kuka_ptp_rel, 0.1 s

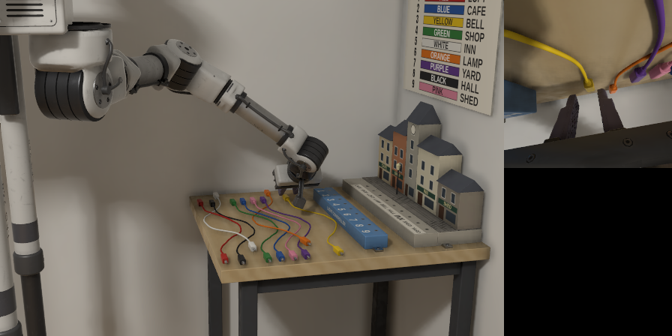R joints -62 94 127 81 -51 -80 51, 728 439 28, -2 79 -61, -100 -4 -1, 28. Torso joints 683. Base. Camera 318 -1146 517, 19 95 -25, 98 -19 0

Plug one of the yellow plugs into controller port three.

PTP_REL {A1 0.14, A2 -0.61, A3 0.21, A4 -0.47, A5 0.39, A6 0.20, A7 -0.18}
GRIP(18.8)
